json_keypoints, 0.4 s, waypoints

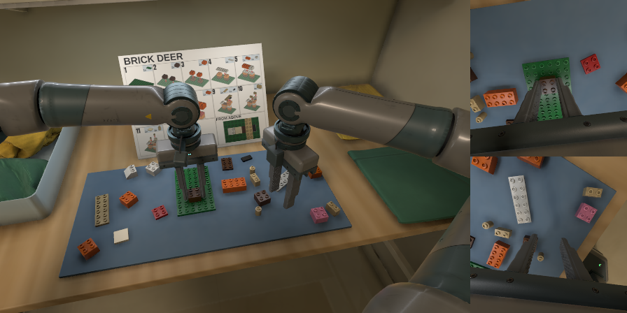R 526 -333 60, 0 0 -100, -91 -41 0, 48. L 577 -120 34, 1 0 -100, -11 99 0, 32. Camera 94 -183 585, 74 -7 -67, -10 -100 -1
{"right": {"points": [526.3, -333.5, 180.0, 557.1, -319.2, 60.0, 495.1, -347.0, 60.0]}, "left": {"points": [576.3, -120.4, 154.4, 574.5, -94.6, 34.4, 580.3, -146.2, 34.5]}}

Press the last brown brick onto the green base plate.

{"right": {"points": [555.4, -293.4, 179.1, 587.6, -281.7, 59.1, 523.8, -305.1, 59.0]}, "left": {"points": [563.4, -95.1, 193.0, 558.6, -63.6, 73.0, 569.6, -126.2, 73.0]}}
